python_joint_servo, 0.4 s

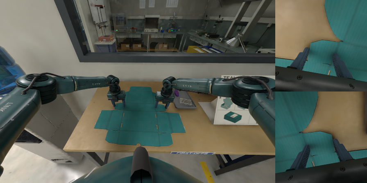R joints 87 25 -113 69 -80 64 -136, 554 -154 20, 0 6 -100, -3 -100 -6, 61. L joints 87 23 -112 65 -80 66 -140, 561 150 19, -1 -6 -100, -1 -100 6, 61. Torso joints 449. Base. Head 2 40. Camera 115 2 526, 77 2 -64, 3 -100 0
right.servo_j([1.526, 0.434, -1.969, 1.204, -1.401, 1.124, -2.376])
right.gripper.move(0.061)
left.servo_j([1.510, 0.400, -1.950, 1.143, -1.397, 1.148, -2.445])
left.gripper.move(0.061)
torso.move(0.449)
base.move(0.000, 0.000, 0.000)
head.move(0.029, 0.698)

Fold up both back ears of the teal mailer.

right.servo_j([1.525, 0.531, -1.901, 1.252, -1.335, 1.097, -2.464])
right.gripper.move(0.060)
left.servo_j([1.528, 0.488, -1.917, 1.186, -1.296, 1.113, -2.533])
left.gripper.move(0.060)
torso.move(0.448)
head.move(0.029, 0.696)
